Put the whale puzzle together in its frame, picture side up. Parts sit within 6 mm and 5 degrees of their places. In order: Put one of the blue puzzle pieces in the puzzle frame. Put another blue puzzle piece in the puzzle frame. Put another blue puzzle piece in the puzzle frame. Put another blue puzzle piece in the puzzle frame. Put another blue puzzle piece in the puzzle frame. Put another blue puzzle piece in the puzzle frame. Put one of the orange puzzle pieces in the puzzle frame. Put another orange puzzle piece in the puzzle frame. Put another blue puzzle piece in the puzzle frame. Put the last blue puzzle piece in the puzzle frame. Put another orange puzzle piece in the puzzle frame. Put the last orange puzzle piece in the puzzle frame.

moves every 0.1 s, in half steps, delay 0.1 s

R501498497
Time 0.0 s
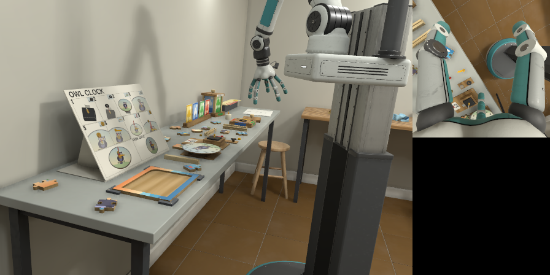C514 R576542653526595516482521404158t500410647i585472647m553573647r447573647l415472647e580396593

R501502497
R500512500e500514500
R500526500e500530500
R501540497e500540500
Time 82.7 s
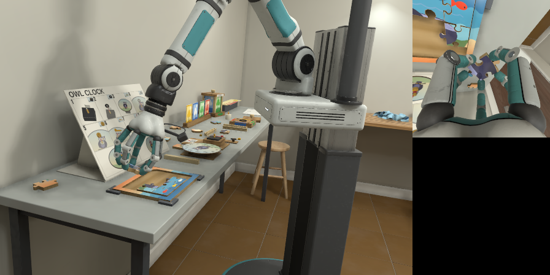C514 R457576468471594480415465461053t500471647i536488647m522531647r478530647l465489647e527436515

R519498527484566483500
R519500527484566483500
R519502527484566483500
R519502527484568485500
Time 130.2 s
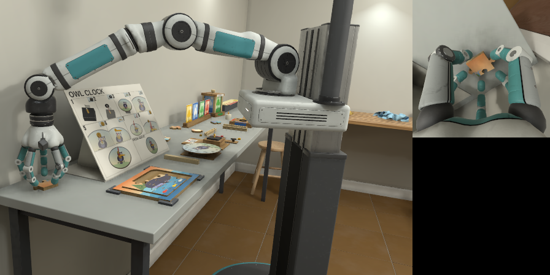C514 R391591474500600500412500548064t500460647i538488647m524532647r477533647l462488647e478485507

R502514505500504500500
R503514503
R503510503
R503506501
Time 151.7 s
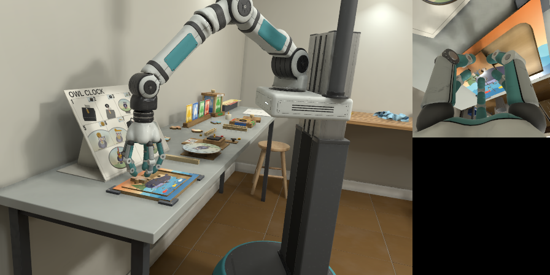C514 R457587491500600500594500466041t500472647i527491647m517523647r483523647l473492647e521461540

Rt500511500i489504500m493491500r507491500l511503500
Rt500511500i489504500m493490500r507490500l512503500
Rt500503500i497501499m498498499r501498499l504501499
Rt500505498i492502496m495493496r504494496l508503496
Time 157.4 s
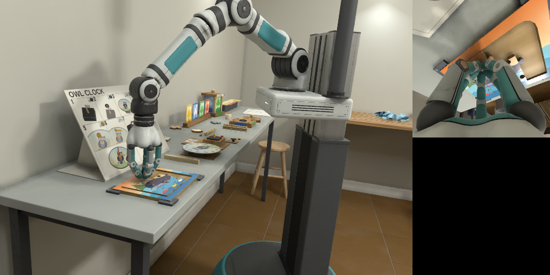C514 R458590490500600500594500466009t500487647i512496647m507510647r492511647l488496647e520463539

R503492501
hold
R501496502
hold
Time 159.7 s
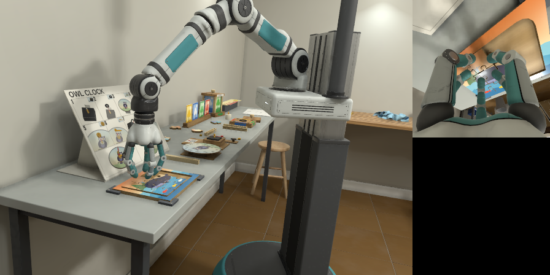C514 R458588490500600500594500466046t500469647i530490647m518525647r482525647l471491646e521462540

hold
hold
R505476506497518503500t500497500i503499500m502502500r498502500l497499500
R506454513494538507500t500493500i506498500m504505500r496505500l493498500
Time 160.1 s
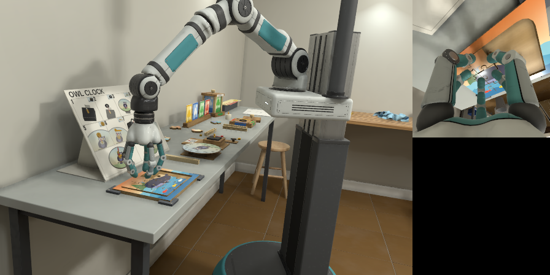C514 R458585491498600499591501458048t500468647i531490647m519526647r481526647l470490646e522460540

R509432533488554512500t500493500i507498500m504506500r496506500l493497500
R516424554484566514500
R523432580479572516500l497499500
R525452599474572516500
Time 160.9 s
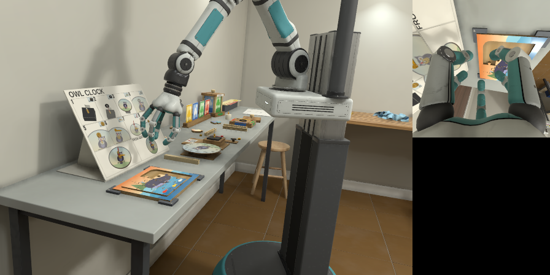C514 R466568524473595485517489402061t500462647i537488647m522531647r477531647l463488647e539429564

R527498608486570493500
R527500608489570490500
R527500608489570490500
R526500611489570490500
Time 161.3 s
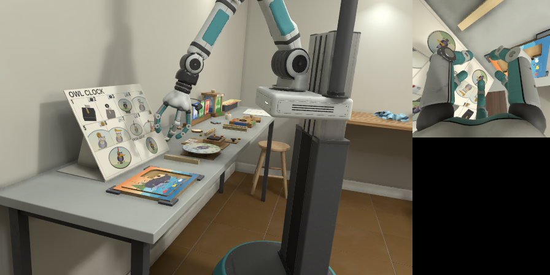C514 R471568547472595490464479409061t500462647i537488647m522531647r477531647l463488647e543424574

R526498611488570492500
R525498609489570494500
R527500608489572494500
R528500610489572494500
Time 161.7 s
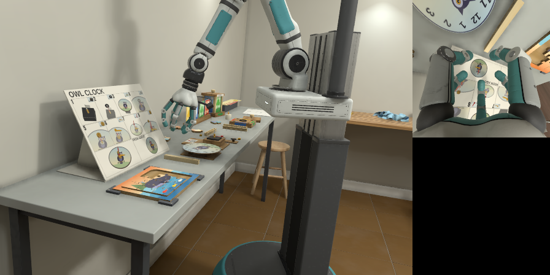C514 R477568571473596495422475443061t500462647i537488647m522531647r477531647l463488647e547421583

R526500611489570496500
R526500611491570495500
R526500611491572495500
R526498611490572498500
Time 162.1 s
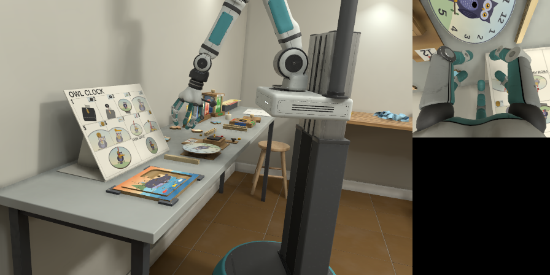C514 R483568597475597502403475500061t500462647i537488647m522531647r477531647l463488647e549420591

R526498611491572500500
R526498611492572501500
R526500611492570501500
R525500609492570501500
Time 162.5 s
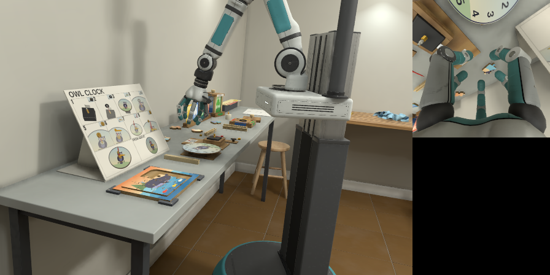C514 R488568618477597507414476546061t500462647i537488647m522531647r477531647l463488647e551420598

R525498609493572503500
R526498611493572508500
R526498611493572510500
R526498611495570509500
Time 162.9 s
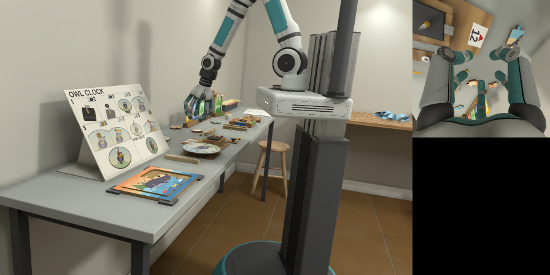C514 R494568645477597513458478588061t500462647i537488647m522531647r477531647l463488647e553421607

R525498609495570509500
R525498609494570511500
R525498609494572511500
R526498611494570511500
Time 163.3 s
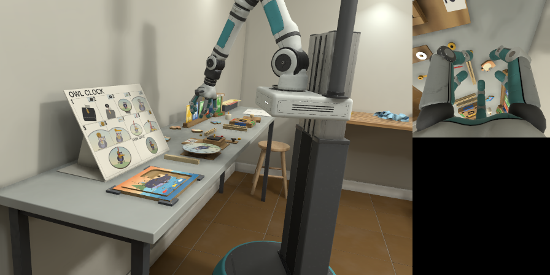C514 R499568668479596520510482598061t500462647i537488647m522531647r477531647l463488647e553423616

R525498609493570514500
R527496608494570516500
R527496608496570515500
R526498607497570517500
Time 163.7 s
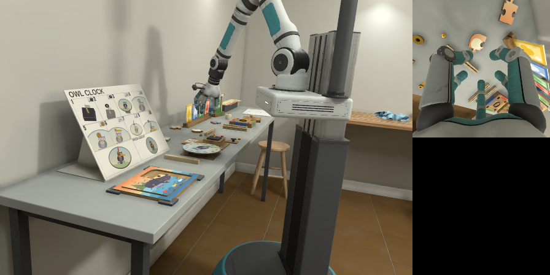C514 R505568692480594526560491579061t500462647i537488647m522531647r477531647l463488647e554427626

R526498607495570518500
R526496607493570519500
R526498607490570516500
R526500607486568513500
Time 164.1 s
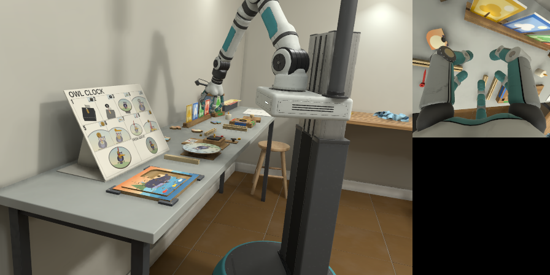C514 R510568716483594529592505538061t500462647i537488647m522531647r477531647l463488647e555433636

R525502609480570509500
R524504607476570504500
R523512599474566501500
R521520589473562499500
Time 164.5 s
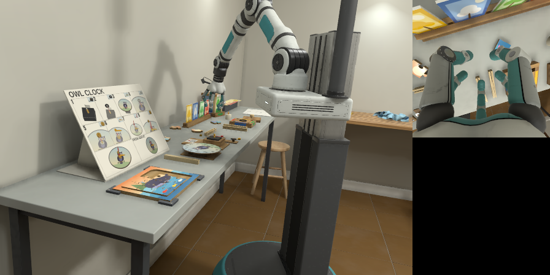C514 R515570736491598519599510493061t500462647i537488647m522531647r477531647l463488647e554446651

R517536580475564498500
R513552569477568497500
R511560550481572497500
R508558532488572497500
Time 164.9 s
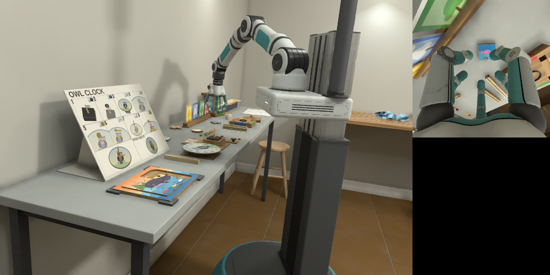C514 R519581750499600502583502444061t500462647i537488647m522531647r477531647l463488647e553470665

R504546518495564498500
R501534508500554500500
R501522502503536501500
R500512500
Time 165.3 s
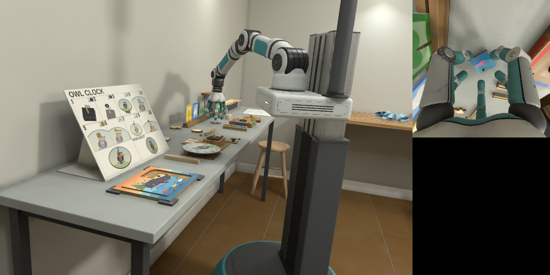C514 R519589753500600500555500416061t500462647i537488647m522531647r477531647l463488647e552480668

R502506499500502500500
hold
R501500497
hold
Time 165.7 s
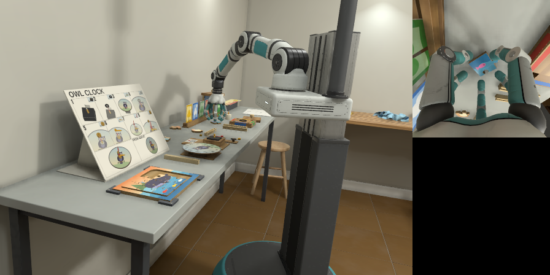C514 R519591753500600500554500416061t500462647i537488647m522531647r477531647l463488647e552481669

hold
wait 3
R500496496
hold
hold
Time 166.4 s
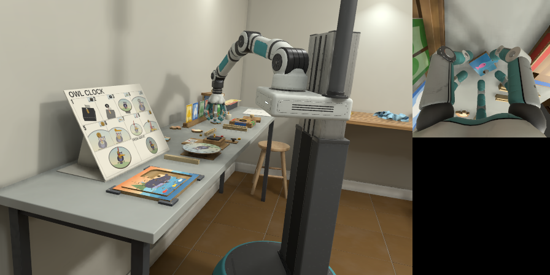C514 R519590753500600500554500416061t500462647i537488647m522531647r477531647l463488647e552480668

R501500497
hold
hold
R506504495500502500500
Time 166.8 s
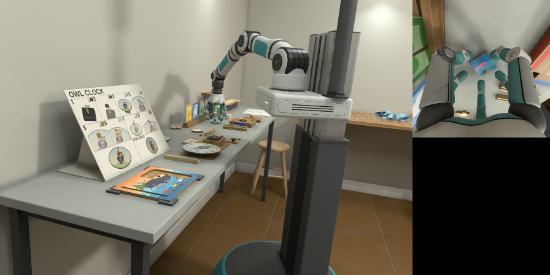C514 R519591753500600500554500416061t500462647i537488647m522531647r477531647l463488647e552480668

R511510495500504500500
R511514495
R506516495500502500500
R503514497
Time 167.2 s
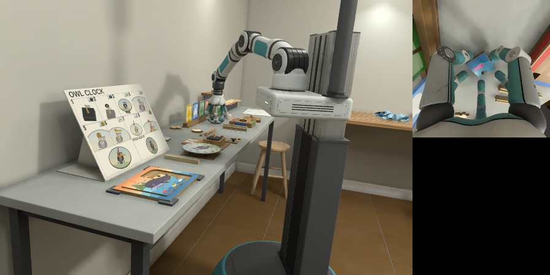C514 R520593752500600500552500415061t500462647i537488647m522531647r477531647l463488647e552481669

R502508499
hold
hold
Rt500503500i498501500m499498500r501498500l502501500
Rt500506500i495502500m497495500r503496500l505502500
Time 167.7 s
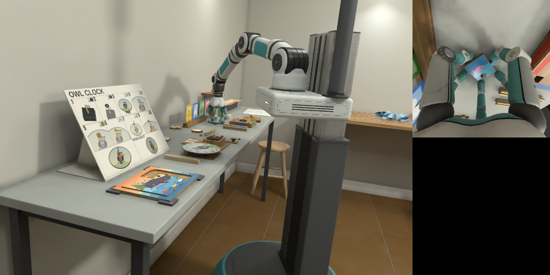C514 R521595752500600500552500415060t500462647i537488647m522531647r477531647l463488647e552482669

Rr503496500
Rt500506500i495502500m497495500r503496500l505501500
Rt500506500i495502500m500499500r503496500l505501500
Rt500501500i500500499r500499500l505501500
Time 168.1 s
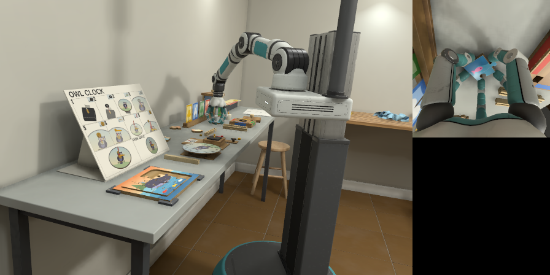C514 R521595752500600500552500415051t500468648i531490647m520529647r480528647l468490647e552482669

Rt500503498i497501498m497496498r502496498l503501498
Rt500503498m496494498l502501499
Rm497495498
Ri498502500r501497499
hold
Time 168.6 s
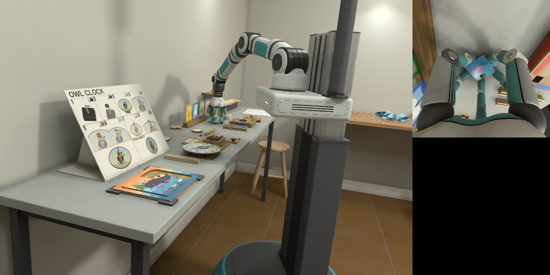C514 R521595752500600500552500415050t500468647i531490646m519528647r481527646l469490647e552482669

hold
R500478496
R501454493500498500500
R499426483505488502500
R496414467508478503500
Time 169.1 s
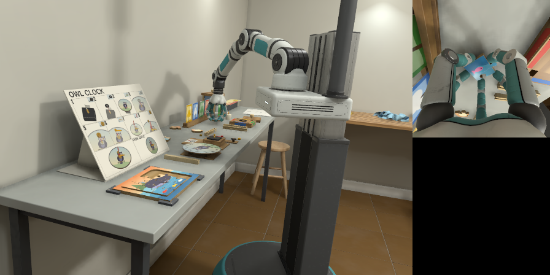C514 R520584750499600502557502418050t500468647i530490646m519528647r481527646l469490647e553473667

R494412448513470505500
R493424431518462505500
R492444418522460505500
R491466407525462506500
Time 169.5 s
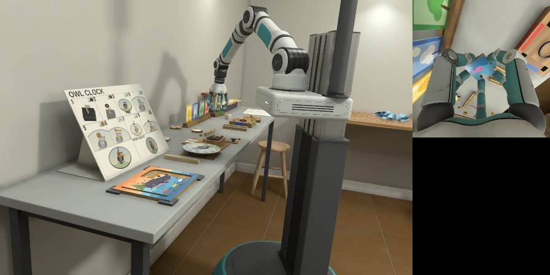C514 R518571737494599514575514435050t500468647i530490646m519528647r481527646l469490647e555448653

R490482399526462504500
R489490393523460503500i499502500m499495499l503501499
R487496388518458501500
R488498387512458497500
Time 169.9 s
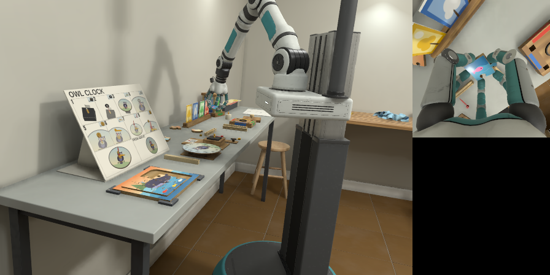C514 R515568715485595528590525463050t500468647i531490647m520528647r481527646l469490647e557433637

R487498389506458493500
R485500390502458490500
R485500390498456490500
R485500390495456489500
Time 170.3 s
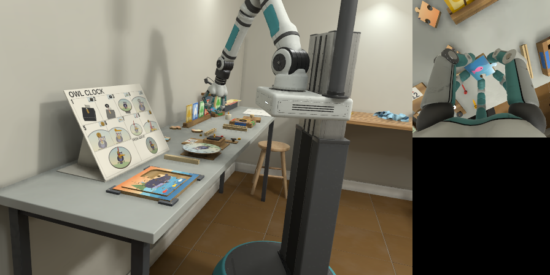C514 R512568691482595526598520495050t500468647i531490647m520528647r481527646l469490646e557426626

R485500390495458489500
R485502390498458490500
R486502392498456490500
R486502392495456489500
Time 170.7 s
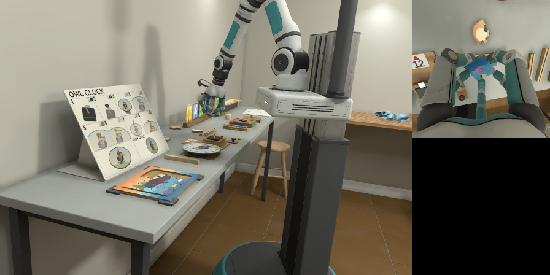C514 R509569667483597519596512526050t500468647i531490647m520528647r481527646l469490646e557422616

R486500392493458490500
R484502391492458488500
R484502391492456488500
R483502394492456488500
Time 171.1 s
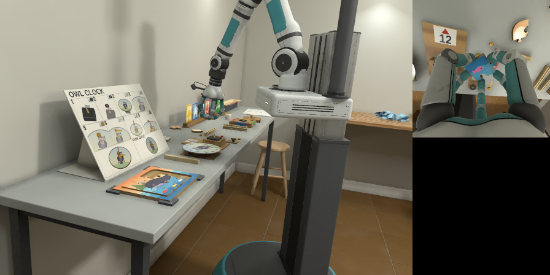C514 R505569641488599509581505559050t500468647i531490647m520528647r481527646l469490646e556420608

R484502393492456488500
R484502391494456492500
R485500390495456494500
R485500390498456495500
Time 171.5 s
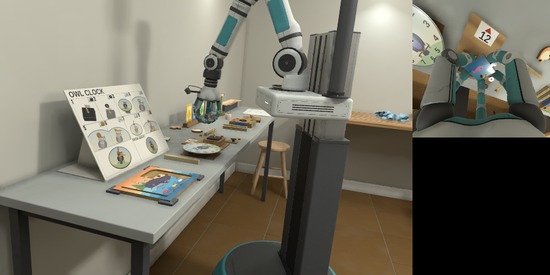C514 R502570617493600503557502582050t500468647i531490647m520528647r481527646l469490646e554419600

R484498393499456498500
R484498393498456501500
R484500391498456501500
R484500391497456499500
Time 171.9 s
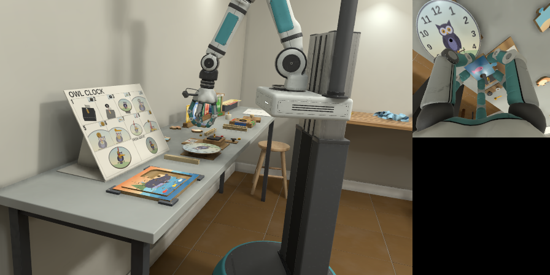C514 R499570596493600502531501595050t500468647i531490647m520528647r481527646l469490646e553419591

R484498391498456501500
R485498390497458503500
R485496390497458508500
R484496393496456511500
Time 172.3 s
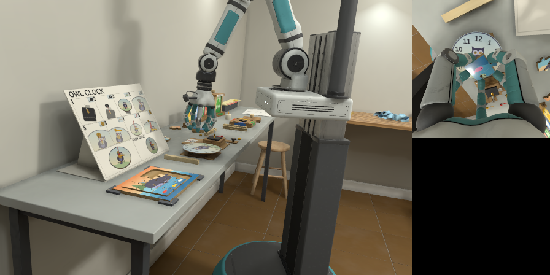C514 R496570572491600499499501600050t500468647i531490647m520528647r481527646l469490646e552419583

R484494393495456513500
R484494393494456516500
R484494393496456515500
R484496393497456512500
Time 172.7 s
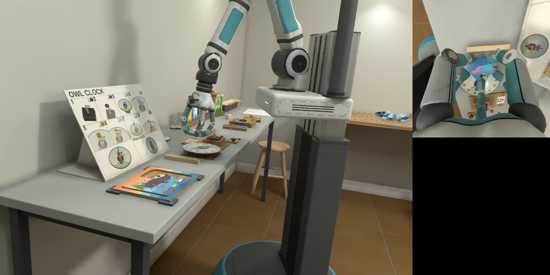C514 R492569546481598492462500592050t500468647i531490647m520528647r481527646l469490646e552420575

R484496391497456508500
R484498391501458502500
R484506391506458495500
R484518391510456489500
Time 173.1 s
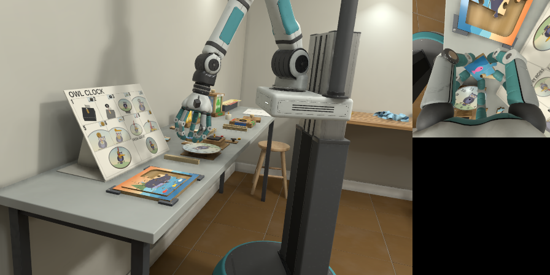C514 R489569525484598489437498578050t500468647i531490647m520528647r481527646l469490646e548424565

R485534404513456485500
R488552424515456484500
R492560449514456487500
R494558468509456491500
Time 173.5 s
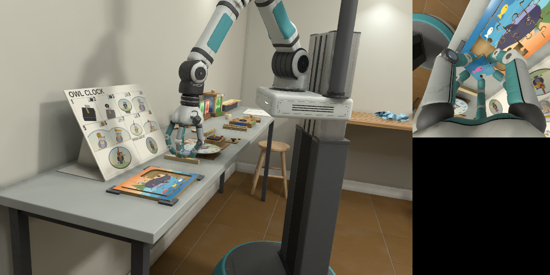C514 R487580508497600498415499553050t500468647i531490647m520528647r481527646l469490646e537437550

R499548483504460494500
R501536493501468497500
R501524497500478500500
R500514500
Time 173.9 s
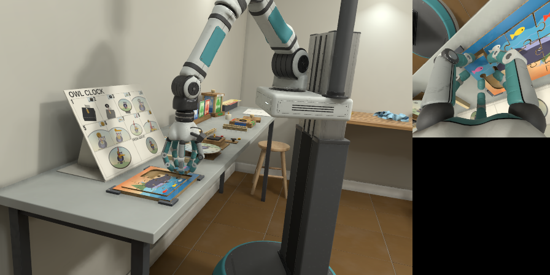C514 R486589505500600500405500530050t500468647i531490647m520528647r481527646l469490646e532444545

R501506502
R501500502
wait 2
R502498504
hold
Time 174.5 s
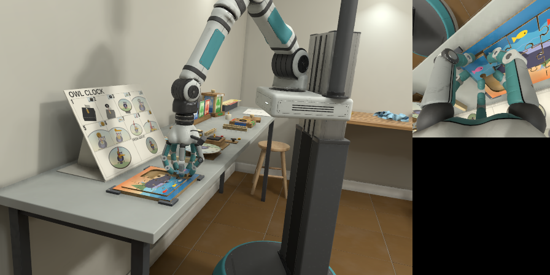C514 R486590505500600500404500530050t500468647i531490647m520528647r481527646l469490646e532445544

hold
R503498501
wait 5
R502498505
hold
hold
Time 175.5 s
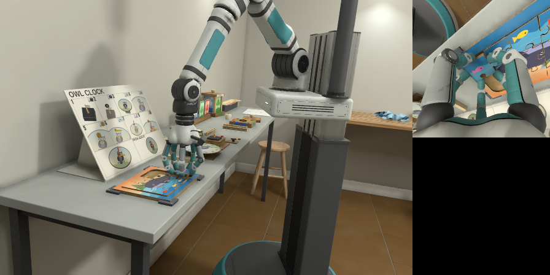C514 R487590506500600500404500530050t500468647i531490647m520528647r481527646l469490646e532444545

R501498502
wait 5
R503500501
R502502499
R500502500
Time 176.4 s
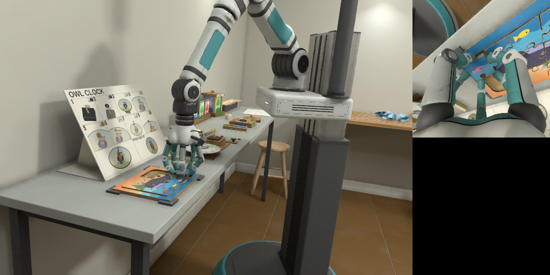C514 R486591505500600500404500530050t500468647i531490647m520528647r481527646l469490646e532445544

R501502502
hold
R503500503
hold
hold
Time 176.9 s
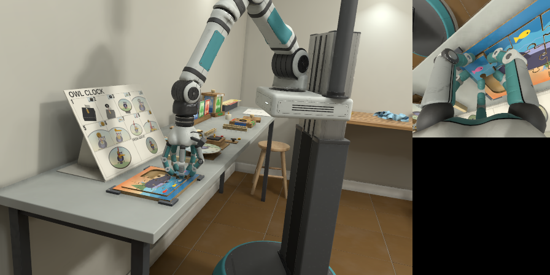C514 R486591505500600500404500530050t500468647i531490647m520528647r481527646l469490646e531445544

R501498502
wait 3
Rt500502500m499497500r500499500l501500500
Rt500501500i499500500m500499500r500499500l501500500
Rt500499500i501500500m500501500r500501500l499500500
Rm501501500r499501500
Rt500499500i502500500l499500500
Rt500498500i502500500m501501500r499501500l498499500
Rt500496500i504499500m503503500r498503500l496499500
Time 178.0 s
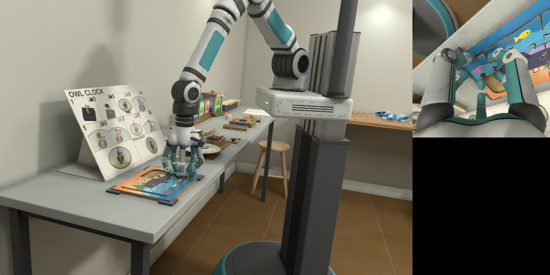C514 R486591505500600500404500530054t500466647i532489647m520529647r480528647l468490647e531445544

Rt500496500i504499500r498502500
Rm501501500
Rm500500499l499499500
Rt500500499m500499499
hold
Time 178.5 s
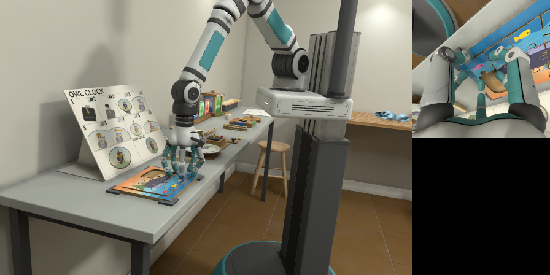C514 R486591505500600500404500530059t500462646i536488647m522531647r478530647l464488647e531445544

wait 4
R502478504499500503500t500496500i503499500m502503500r498503500l496499500
R501454508496498506500
R500430524492496510500r498503500
R497418543489496514500
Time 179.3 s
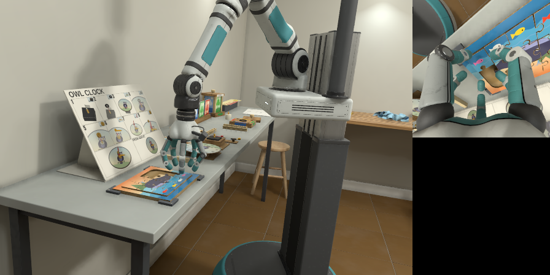C514 R486581509495600496404496528066t500458646i539487647m524533647r476533647l461487647e536438549

R495422566488498517500
R492436585489498520500
R490458599492496521500
R491478605495496518500
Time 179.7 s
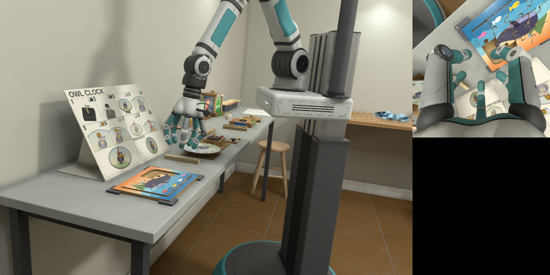C514 R484569524482598488405486527067t500458646i539487647m524534647r476533647l460487647e545425564

R488492609499498513500
R487496607505498511500
R487498607508498507500
R488498609509498505500
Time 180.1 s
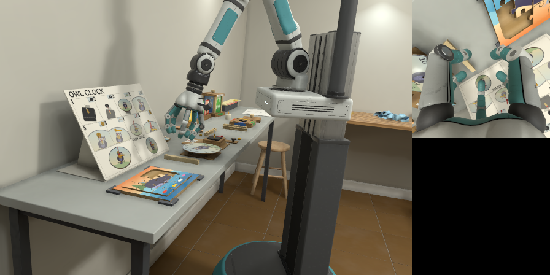C514 R480568550474596490406477524067t500458646i539487647m524534647r476533647l460487647e548422574

R487498611510498502500
R486498610510498502500
R486500610510498502500
R486500610510498502500
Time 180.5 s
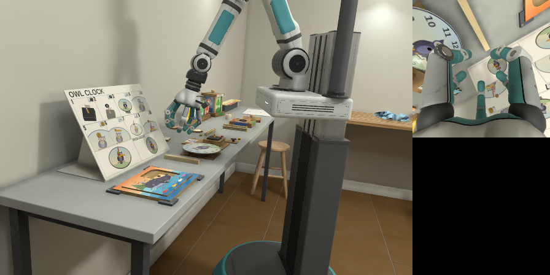C514 R478568570473596495406474521067t500458646i539487647m524534647r476533647l460487647e547421583

R486498610509498500500
R484498610511500500500
R481498609511500500500
R476500607509498496500
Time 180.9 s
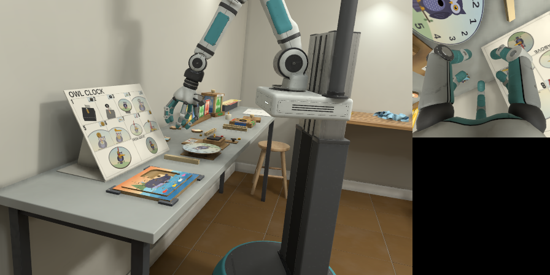C514 R474568594473596501406473518067t500458646i539487647m524534647r476533647l460487647e545422590

R468502604507498492500
R458504602505498487500
R451516597503498481500
R447530587501496478500
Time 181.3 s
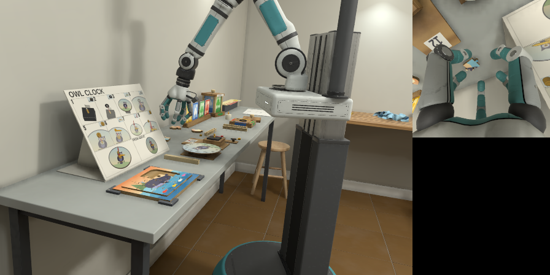C514 R464571618484599503402484515067t500458646i539487647m524534647r476533647l460487647e537427599

R453548570498496477500
R462560552496496477500
R475562533497498484500
R487554519498498490500
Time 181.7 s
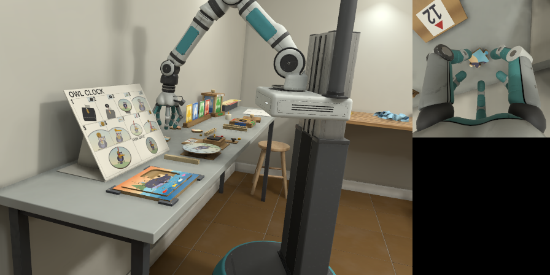C514 R457582627498600500401498513067t500458646i539487647m524534647r476533647l460487647e521441608

R495542509
R500530504500498500500
R501518502
R500510500
